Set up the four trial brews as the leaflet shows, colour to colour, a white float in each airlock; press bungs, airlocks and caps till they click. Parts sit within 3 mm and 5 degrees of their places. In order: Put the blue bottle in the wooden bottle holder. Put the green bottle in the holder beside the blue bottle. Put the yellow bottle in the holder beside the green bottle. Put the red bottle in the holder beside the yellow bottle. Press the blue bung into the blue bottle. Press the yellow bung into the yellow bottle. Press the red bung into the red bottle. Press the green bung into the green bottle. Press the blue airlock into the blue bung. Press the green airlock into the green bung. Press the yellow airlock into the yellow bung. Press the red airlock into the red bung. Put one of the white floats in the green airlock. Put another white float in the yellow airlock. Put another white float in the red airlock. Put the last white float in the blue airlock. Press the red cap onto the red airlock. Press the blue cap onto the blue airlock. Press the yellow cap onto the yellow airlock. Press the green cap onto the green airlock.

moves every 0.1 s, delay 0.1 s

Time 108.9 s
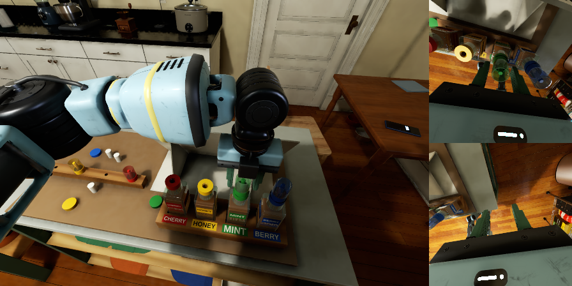C545 R610561301500600501599500484048e645535238 L516584305501600497599498487045e439535302 E499545

L495472501500500501509
L482479505
L466491510
L452502515e454502497
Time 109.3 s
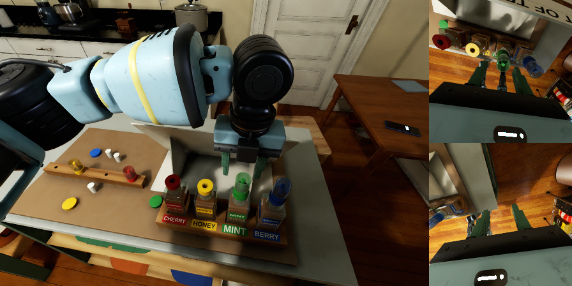C545 R610561301500600501599501484048e645535238 L512574307501600498599499487054e437530302 E499545

L443509518e446506493
L441512518500501500500e444509489
L441512518
L441514518
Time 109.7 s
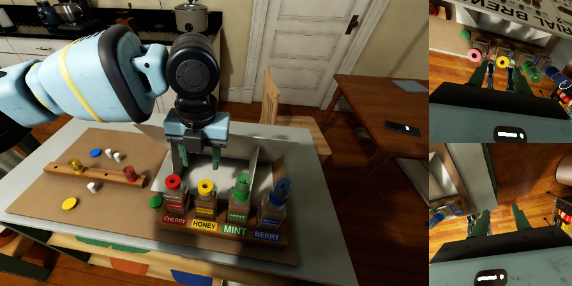C545 R610561301500600501599501484048e646534238 L489576313501600498599498487054e415532298 E499545

L441513519
L441513518
L441512518499501500500
L441512518e464505475
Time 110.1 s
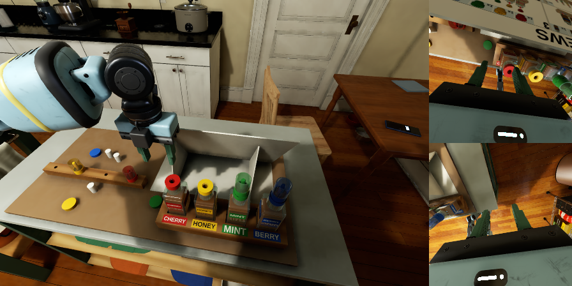C545 R610561301500600501599501484048e646534238 L463582321501600498599498486054e394537290 E499545

L441513518
L441513519
L441513519
L441513518
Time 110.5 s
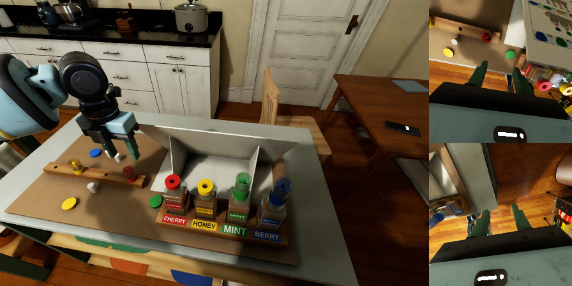C545 R610561301500600501599501484048e645534238 L437588329502600497599498486054e380540279 E499545

L441513518e484502482
L441513518e488501486
L441513519501501501500e491502489
L442516518
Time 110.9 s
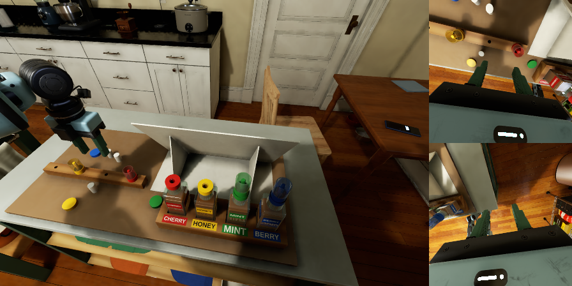C545 R610561301500600501599501484048e646535238 L411594337502600498599498486054e373542271 E499545

L443517518
L450522516500500500500
L461525513
L477523509
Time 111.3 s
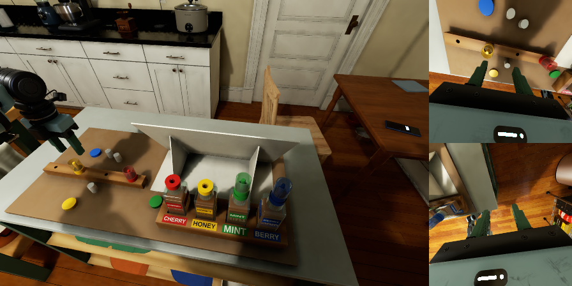C545 R610561301500600501599500484048e646534238 L386602344501600498599498485054e372545270 E499545

L490517504
L498509501
hold
L501500501
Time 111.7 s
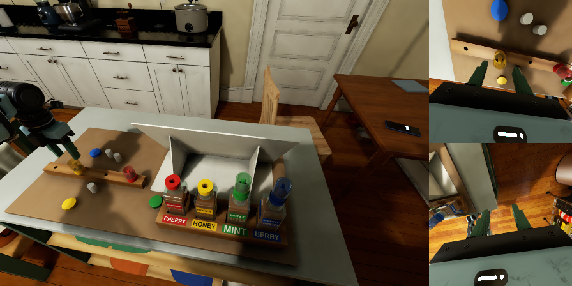C545 R610561301500600501599500484048e645534238 L379609346501600498599499485054e373548271 E499545

hold
hold
hold
hold
L499506498
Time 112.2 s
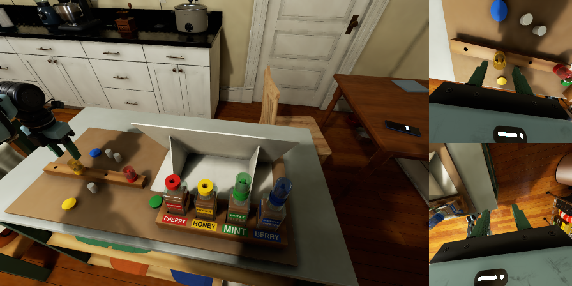C545 R610561301500600501599500484048e645534238 L379609346501600498599499485054e373548271 E499545

L498514497
L498524498
L499530499e502508501
L500527500
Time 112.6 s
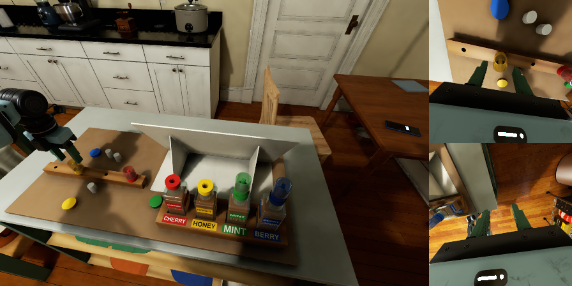C545 R610561301500600501599500484048e645534238 L379615345501600498599499485054e373550271 E499545

L500518500500501500465
L501509500
hold
L500501500
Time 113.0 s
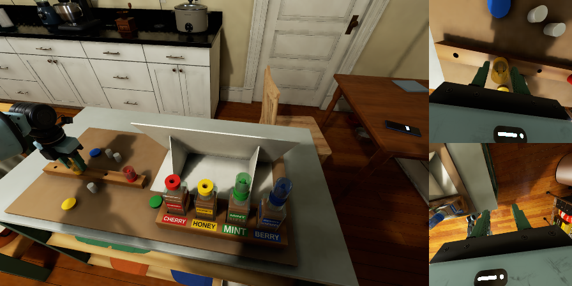C545 R610560300500600501599500484048e645534238 L379623345501600498599499484039e374553271 E499545

hold
hold
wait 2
L499493500
L499483500
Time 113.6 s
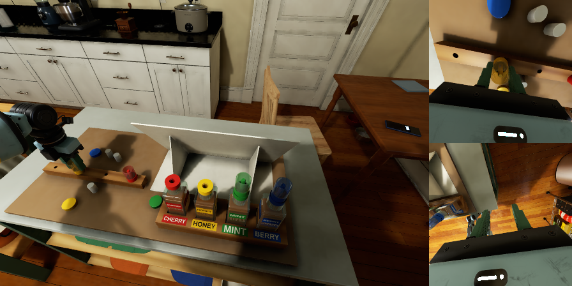C545 R610560301500600501599500484048e645534238 L379623345501600498599499484033e375553272 E499545

L500470500
L504462498
L516462491500499500500
L531465484
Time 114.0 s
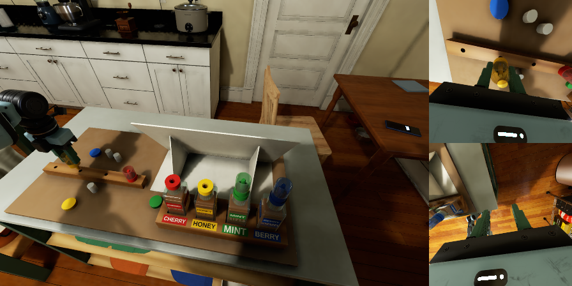C545 R610560300500600501599500484048e646534238 L379612345501600498599499484033e373548270 E499545

L544469478e492487490
L552473474e494488492
L555475472e497491496
L555476472e501493502
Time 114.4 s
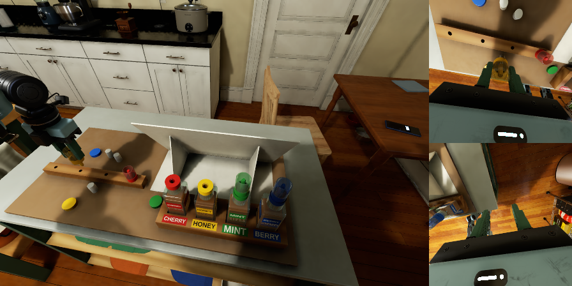C545 R610560301500600501599500484048e645534238 L397598336500600499599499485033e369543266 E499545

L556476473500499499500e505492507
L557477474
L559478475
L560481477
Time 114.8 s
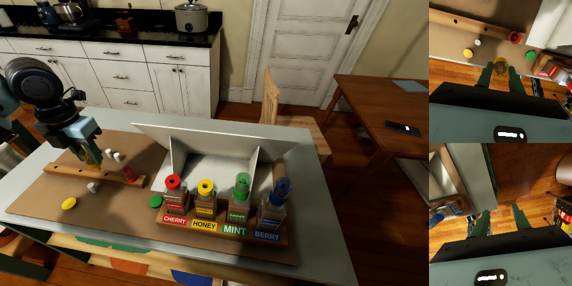C545 R610561301500600501599500484048e646534238 L421588325501600499599499486033e371540268 E499545

L561483479e527490529
L562484481500500500500e532488531
L563487484e538489533
L564490486e544491533
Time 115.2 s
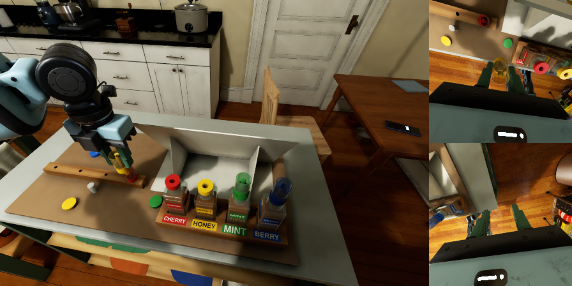C545 R610561301500600501599500484048e646534238 L448580316500600499599499486033e382536280 E499545

L565493489e549492532
L565494491500499499500e552492528
L560497491
L553497492
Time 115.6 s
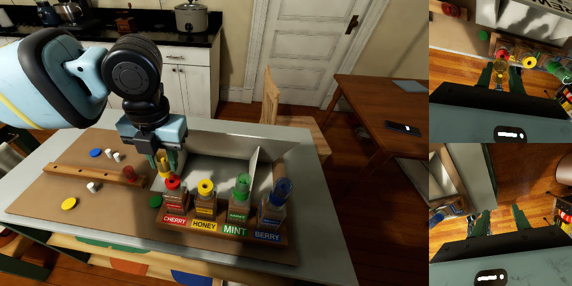C545 R610560300500600501599500484048e645534238 L476576311501600498599499486033e403532294 E499545

L538499495
L523500497
L510501499
hold
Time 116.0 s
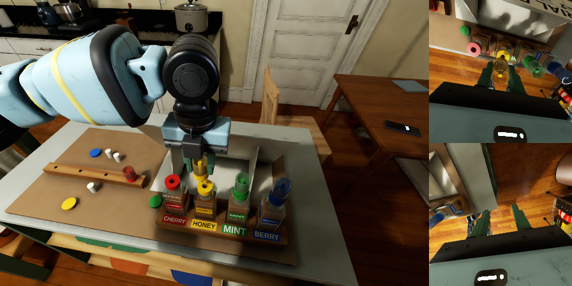C545 R610561301500600501599500484048e645534238 L493575308501600498599499487033e418531299 E499545

hold
hold
L500504501500500501500
L500509501
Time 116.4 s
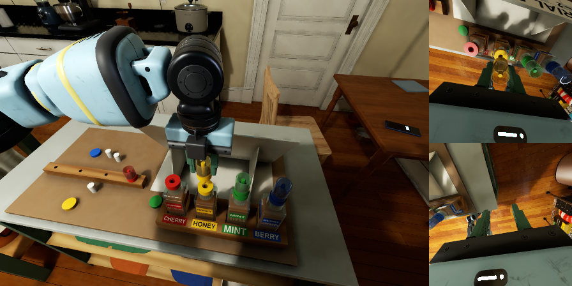C545 R610561301500600501599500484048e645534238 L494576308501600498599499487033e419531299 E499545

L501512501
L500512500499500500500
L500512500
L500513500
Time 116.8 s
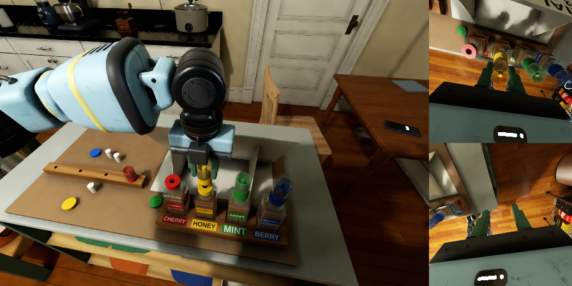C545 R610561301500600501599500484048e645534238 L494580309500600497599499487033e419534300 E499545

L500514500
L500514500
L500512500
L500510500e499502500
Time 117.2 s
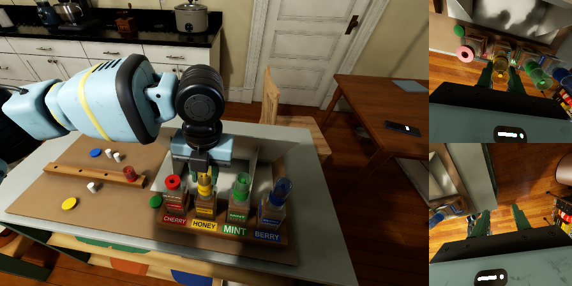C545 R610561301500600501599500484048e645534238 L494586309500600497599499487033e419537300 E499545

hold
hold
hold
hold
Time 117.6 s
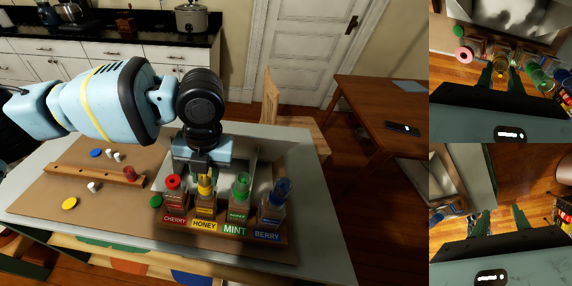C545 R610561301500600501599500484048e646535238 L494587309500600497599499487033e419537300 E499545

L500504500
L500501500500500500512
L500499500
hold
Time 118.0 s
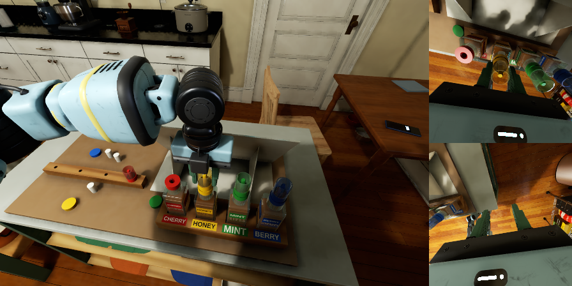C545 R610561300500600501599500484048e645534238 L494586309500600497599499487042e419536300 E499545

L500497500
L500495500
L500490500
L500484500
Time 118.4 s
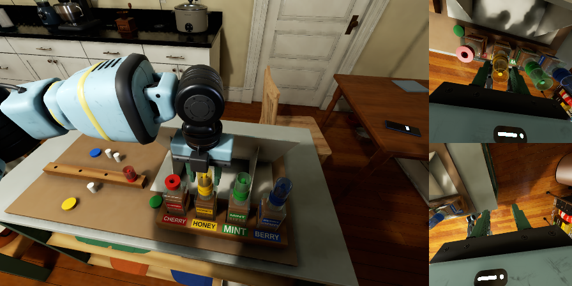C545 R610560301500600501599500484048e645534238 L494585309500600497599499487045e419536300 E499545

L499476500
L494472501500500500509
L478480504502500500500
L461493508504500500500
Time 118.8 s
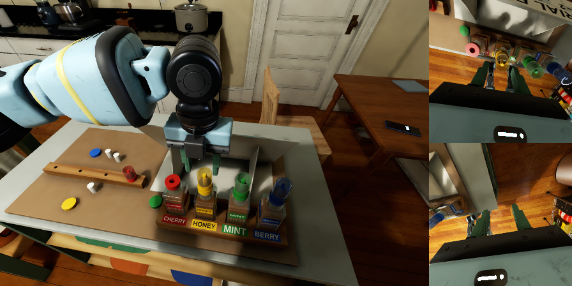C545 R610561301500600501599501484048e645534238 L492575309501600498599499487054e418531299 E499545

L447505510505500499500e450503482
L441512512506501499500e444508476
L440518516506501499500e447513472
L442522519506501499500e451515469
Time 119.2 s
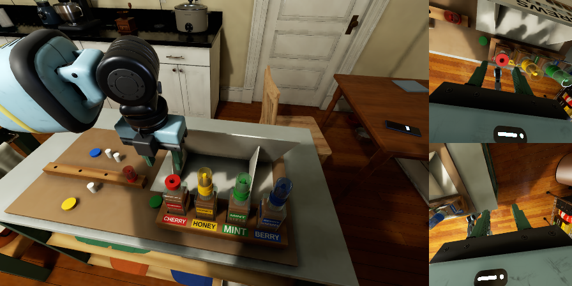C545 R610560300500600501599501484048e646534238 L469577314502600507599499486054e399532292 E499545

L446527524506500499500
L450532527506500499500
L455535531506500499500
L460537534506501499500
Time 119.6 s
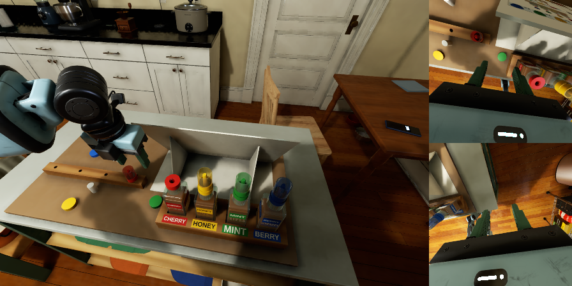C545 R610560300500600501599501484048e646534238 L446590324504599516599499485054e380540278 E499545

L465537533507501499500
L470534528506500499500
L480526519504500500500e496507494
L490517511
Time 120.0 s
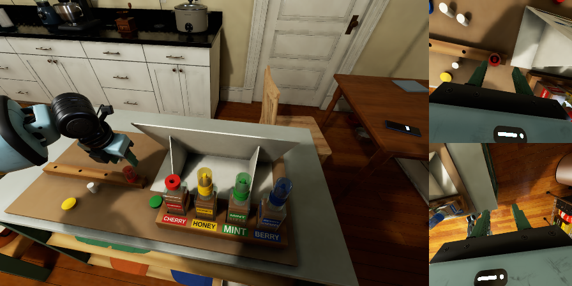C545 R610560300500600501599501484048e646534238 L431605337505597523599499485054e374547271 E499545

L497507505
L500503501
L500500500
hold
L500501500
L500506500
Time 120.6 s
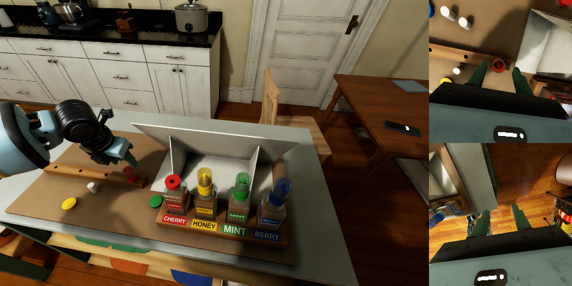C545 R610561301500600501599500484048e645534238 L429609339505597525599499484054e373548271 E499545

L499513500
L499523500
L499530500
L500527500
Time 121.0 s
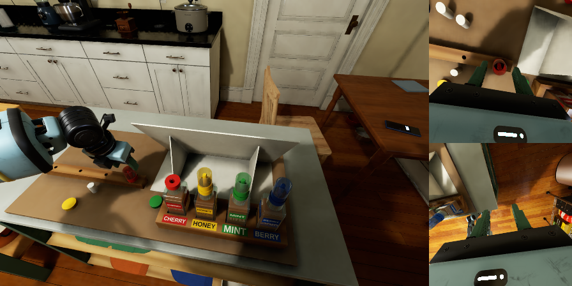C545 R610561301500600501599500484048e645534238 L429614339504597525599499485054e374551271 E499545

L500518500500500500465
L500508500
L500503500
L500501500
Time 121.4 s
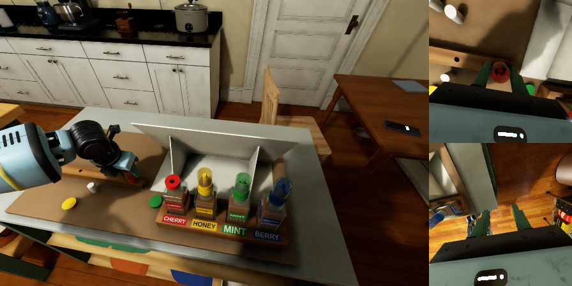C545 R610561301500600501599500484048e645534238 L428623339504597525599500485034e375555271 E499545

hold
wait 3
L500494500
L500485500
L500471500e497485500
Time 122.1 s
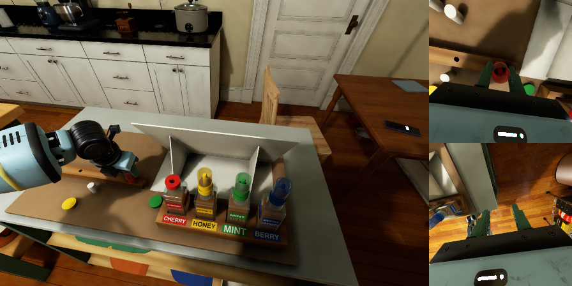C545 R610561301500600501599500484048e645534238 L429622339504597525599500485033e375554271 E499545

L501461498
L506455488
L511453478
L518454471500499500500
